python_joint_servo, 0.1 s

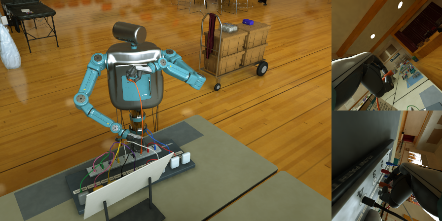R joints 58 29 -94 81 23 -2 -31, 528 -12 74, 80 25 -55, -30 96 1, 1, tips 18 34 106, 19 55 108, 7 45 63. L joints 78 30 -54 123 50 -44 36, 438 -60 522, 37 -66 -66, -32 57 -75, 1, tips 18 -34 106, 19 -56 108, 7 -45 62. Torso joints 388. Base. Camera 1916 -101 1244, -84 14 -53, 17 99 0
right.servo_j([1.008, 0.503, -1.640, 1.421, 0.398, -0.029, -0.538])
right.gripper.move(0.001)
right.move_thumb(0.018, 0.034, 0.106)
right.move_index(0.019, 0.055, 0.108)
right.move_middle(0.007, 0.045, 0.063)
left.servo_j([1.362, 0.529, -0.940, 2.143, 0.878, -0.771, 0.625])
left.gripper.move(0.001)
left.move_thumb(0.018, -0.034, 0.106)
left.move_index(0.019, -0.056, 0.108)
left.move_middle(0.007, -0.045, 0.062)
torso.move(0.388)
base.move(0.000, 0.000, 0.000)

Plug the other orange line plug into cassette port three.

right.servo_j([0.998, 0.499, -1.636, 1.410, 0.392, -0.022, -0.542])
right.gripper.move(0.000)
right.move_thumb(0.019, 0.047, 0.099)
right.move_index(0.022, 0.041, 0.099)
right.move_middle(0.007, 0.044, 0.063)
left.servo_j([1.351, 0.531, -0.943, 2.147, 0.870, -0.767, 0.624])
left.gripper.move(0.000)
left.move_thumb(0.018, -0.040, 0.103)
left.move_index(0.020, -0.049, 0.104)
